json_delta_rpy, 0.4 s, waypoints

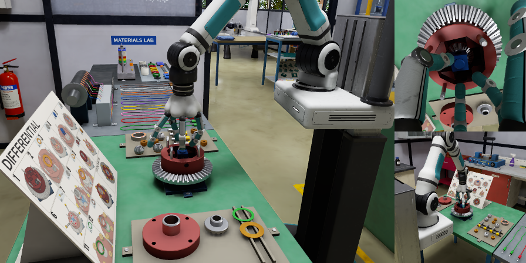R 530 197 129, -1 -6 -100, -52 85 -4, 41, tips 0 -28 147, 96 -31 142, 16 22 147, -18 25 148, -93 -31 143. Base. Camera 565 1079 513, -8 -92 -37, -100 8 2

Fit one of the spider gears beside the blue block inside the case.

{"arm": {"position": {"x": 34.5, "y": -39.2, "z": 36.5}, "rotation": {"roll": -5.2, "pitch": 0.0, "yaw": -11.5}, "grip": 0.27, "thumb": {"thumb_x": 0.0, "thumb_y": -1.0, "thumb_z": 0.0}, "index": {"index_x": 15.9, "index_y": -4.7, "index_z": -12.3}, "middle": {"middle_x": 1.0, "middle_y": 2.0, "middle_z": 0.0}, "ring": {"ring_x": 1.4, "ring_y": -1.7, "ring_z": -1.3}, "little": {"little_x": -18.6, "little_y": -5.5, "little_z": -12.8}}, "base": {"forward": -0.1, "left": 0.1, "turn_left": 0.0}}
